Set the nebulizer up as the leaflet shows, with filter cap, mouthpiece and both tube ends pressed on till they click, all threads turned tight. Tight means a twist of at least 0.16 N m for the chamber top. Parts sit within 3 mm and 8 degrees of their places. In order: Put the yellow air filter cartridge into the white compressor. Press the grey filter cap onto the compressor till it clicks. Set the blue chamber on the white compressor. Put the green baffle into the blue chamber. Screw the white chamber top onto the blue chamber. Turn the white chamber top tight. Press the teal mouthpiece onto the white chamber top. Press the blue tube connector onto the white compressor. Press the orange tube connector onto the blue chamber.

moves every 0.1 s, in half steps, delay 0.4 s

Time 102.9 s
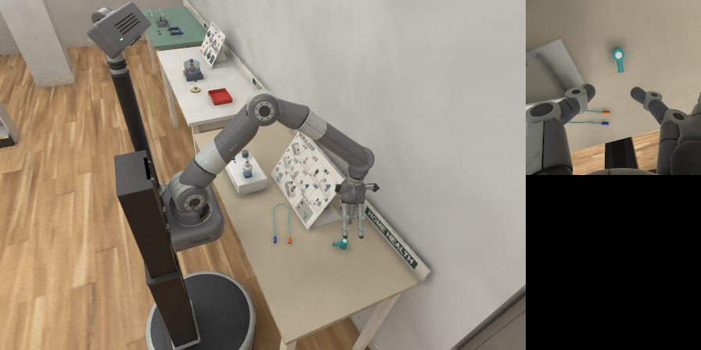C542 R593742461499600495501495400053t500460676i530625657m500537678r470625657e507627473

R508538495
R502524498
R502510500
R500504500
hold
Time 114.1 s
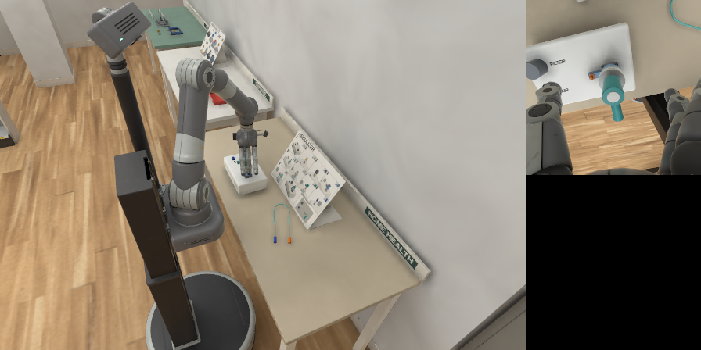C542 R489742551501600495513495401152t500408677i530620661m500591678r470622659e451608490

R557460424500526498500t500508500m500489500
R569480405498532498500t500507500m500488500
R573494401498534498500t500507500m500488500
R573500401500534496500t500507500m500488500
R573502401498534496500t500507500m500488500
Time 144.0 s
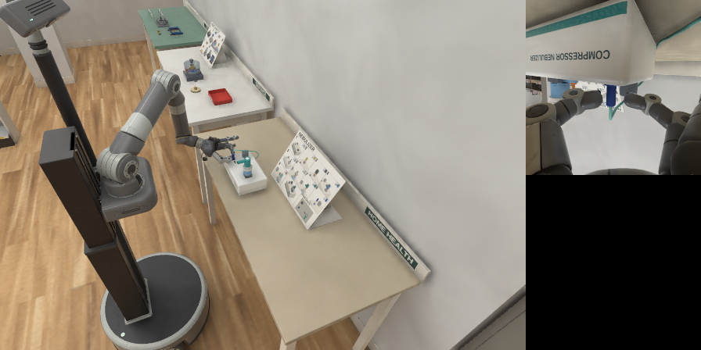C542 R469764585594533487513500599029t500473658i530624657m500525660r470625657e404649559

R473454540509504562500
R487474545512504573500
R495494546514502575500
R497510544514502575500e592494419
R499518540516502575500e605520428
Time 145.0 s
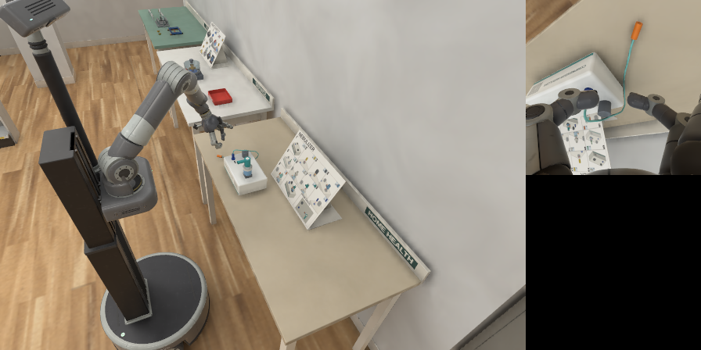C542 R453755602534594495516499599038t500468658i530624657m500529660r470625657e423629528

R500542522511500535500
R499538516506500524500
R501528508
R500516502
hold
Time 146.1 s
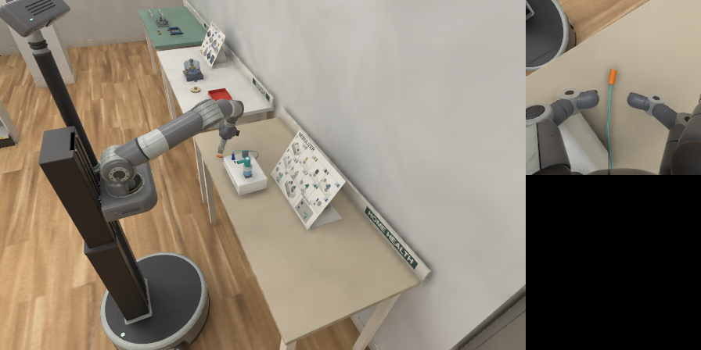C542 R452771611472596508518497598038t500468658i530624657m500529660r470625657e452661519

R486552503504510504500t500502500m500495500
R492548501502506502500t500497500m500495500
R496536500m500495500
R498524500m500495500
R500510500m500495500e504512498
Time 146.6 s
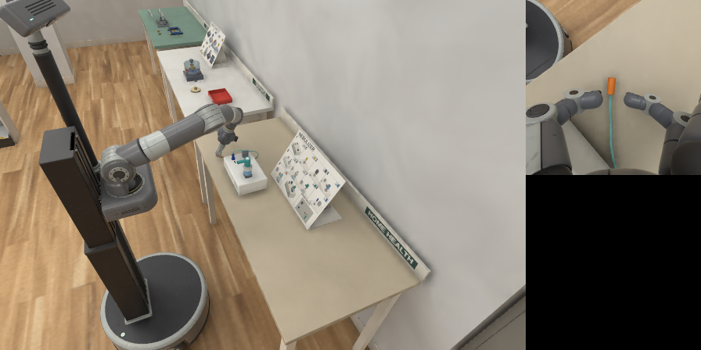C542 R448780613469594513528496596027t500474658i530624657m500524660r470625657e454666519

Rm500495500
R500502498m500495500
Rm500495500
Rm500495500
Rm500495500
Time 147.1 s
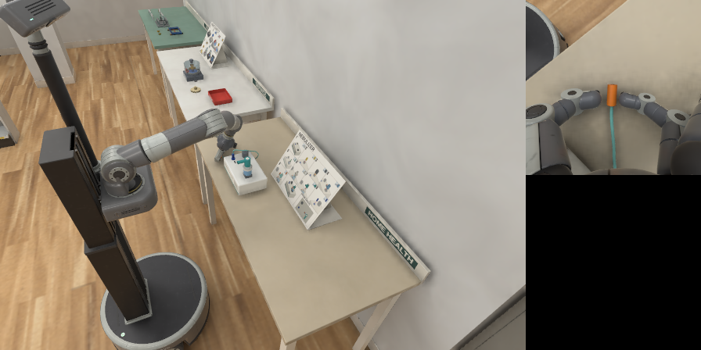C542 R447788613468594515530495595022t500471657i530624657m500517660r470625657e455672520

Rt500503501m500499500
Rt500507499i500497502m500494496r500498502
Rt500513496i500493506m500486491r500495504
Rt500518492i500493506m500478484r500492507
Rt500512495i500492506m500484491r500491507
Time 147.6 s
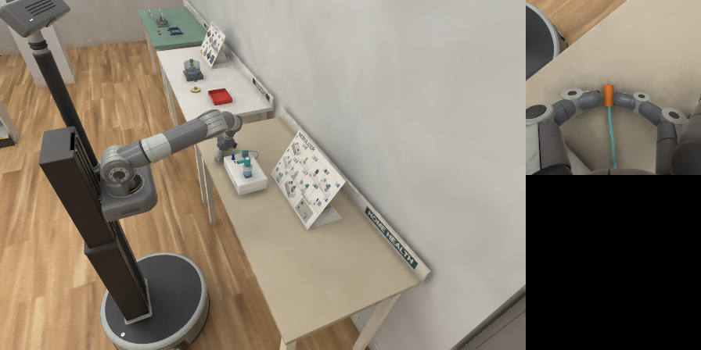C542 R447788613468594515530495595015t500472657i530624657m500510660r470625657e456672519

R500500500t500513494i500492506m500482489
R498492502i500492506m500481488r500492506
R496486506t500516492i500492505m500478485r500492506
R495484514498502502500i500492505r500492506
R494488525500504500500t500513494i500492505m500482489r500492505
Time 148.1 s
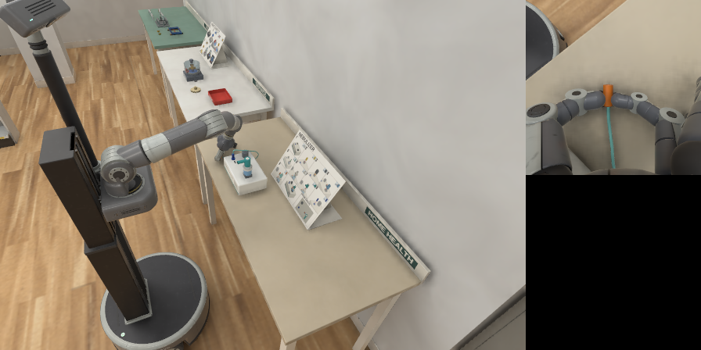C542 R447788613469594515530495595007t500477657i530617663m500507659r470622660e456672519

R492496531t500509496i500492505m500487492r500492505
R494502531500502500500i500492505r500492505
R494508527i500495503m500486492r500492505
R495512518500502500500i500498501m500485491r500492505
R495514510t500511494m500483489r500492504
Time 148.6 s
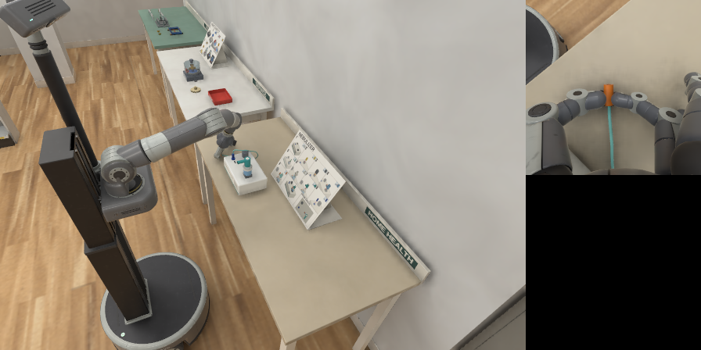C542 R446785616469594515532495595006t500478658i530605671m500507660r470611668e454671521

R496516506498500502500t500513493m500480487
Rt500514492m500478485
R496514500t500516491i500499500m500476483r500494503
Rt500518490m500474480
hold
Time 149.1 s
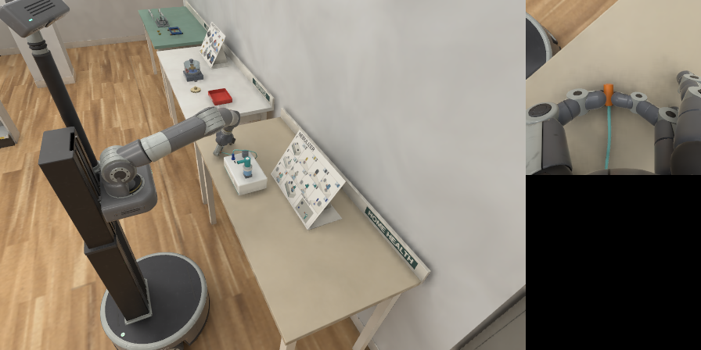C542 R445786622470594518534493594006t500478658i530598675m500507660r470602673e453672525

Rt500513493i500499500m500480486r500495502
Rt500505498i500500501m500492496r500499501
Rt500499500i500501500m500501500r500501500
Rt500497500m500502500r500500501
Rt500496500m500504500r500499500
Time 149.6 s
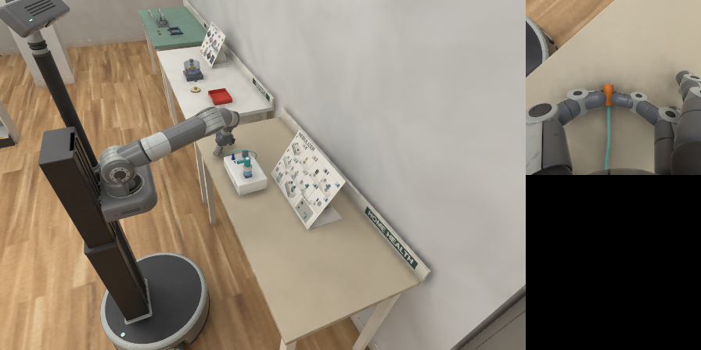C542 R445786623471594520535491593006t500478659i530597675m500507661r470601673e453672524

Rt500495500m500504500
Rt500490500i500513492m500516499r500507496
Rt500493500i500515491m500516499r500515491
Rt500498499i500516490r500517489
Rt500502499i500515489m500506500r500517487
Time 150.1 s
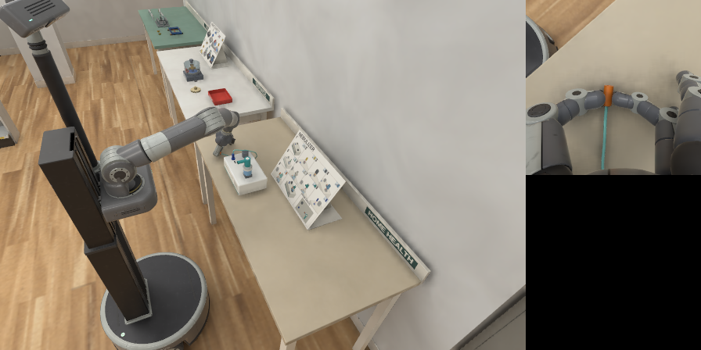C542 R445786622471594520535491593010t500476659i530598676m500509661r470602673e453672524

Ri500512490r500514489
Rt500502500i500509492r500513489
Rr500503497
Ri500503498r500498502
Rt500501500
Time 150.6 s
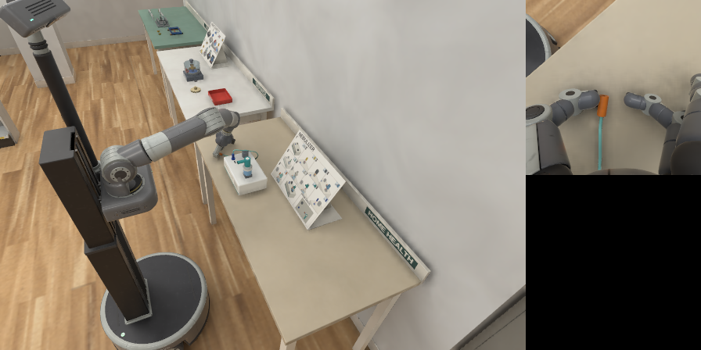C542 R445788623470594517534494594032t500470658i530615665m500525660r470618662e453674526

hold
Rr500503497
Rr500503497
R500492500t500496500m500504500
R500478500
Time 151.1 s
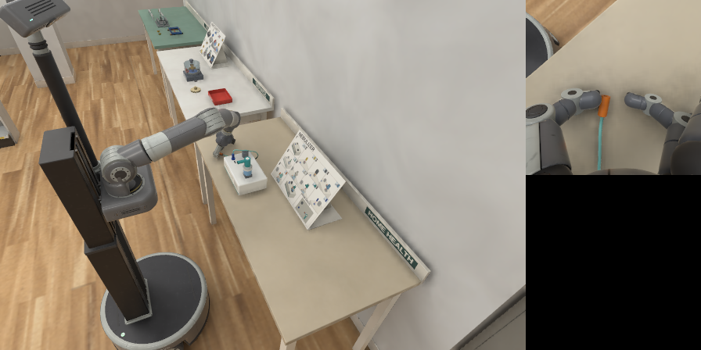C542 R445788623469594516534495594031t500472658i530625656m500525660r470623658e452674526

R498466500498512496500
R498464500495536488500
R494472500491552483500
R492478501487560483500e429404545
R494482504485566481500e406408563
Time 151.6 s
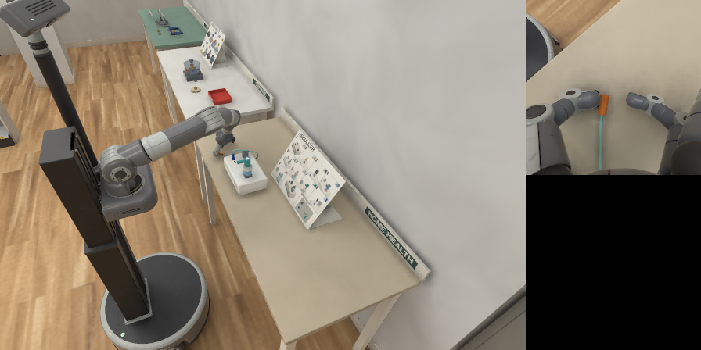C542 R445785623469594517535495593036t500469658i530625657m500529660r470623659e452673526

R496482506483570481500e408436563
R496484504479572486500
R498486506477572488500
R497488508475572490500
R495488508473572494500
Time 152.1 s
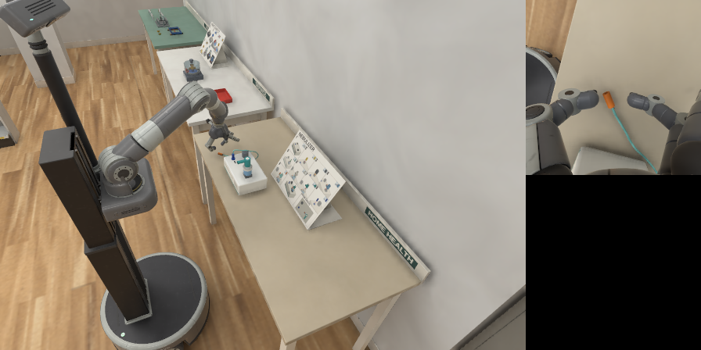C542 R444778623494599515579495562038t500468658i530625657m500529660r470623659e438651534

R497490508474572498500
R501492508474572502500
R501492508474572504500
R499492508477572508500
R498492506481572511500
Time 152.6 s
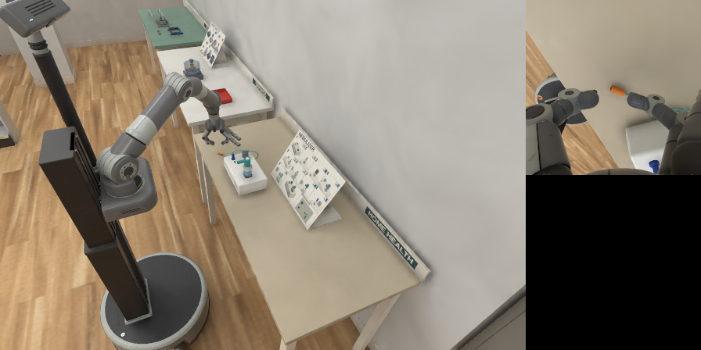C542 R444774625505600492600495496038t500468658i530625657m500529660r470623659e419648550

R502494504483572513500
R502494504485574517500
R500494504487574519500
R502492502491574517500e541524479
R502492496497574510500e545470464
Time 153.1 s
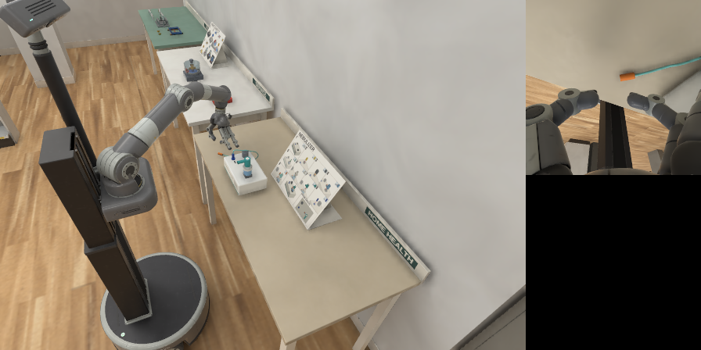C542 R444771626485595474574493433038t500468658i530625657m500529660r470623659e416666560

R505492490498574506500
R507498483500572504500
R508506477502564502500
R512514469502548500500
R513520463502530500500
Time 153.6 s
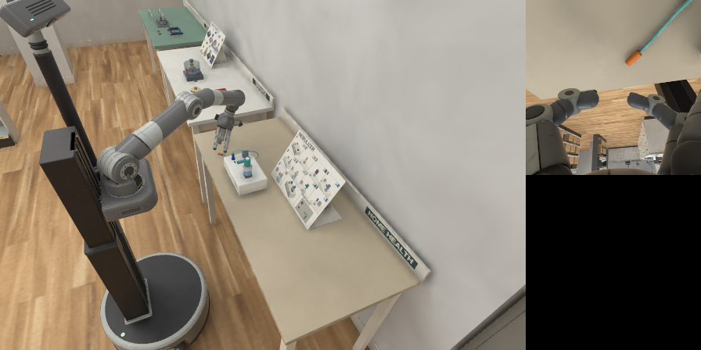C542 R443769627458590488512492401038t500468658i530625657m500529660r470623659e425673557

R513528465500514500500
R512530473
R507524485
R502516496
R500508498
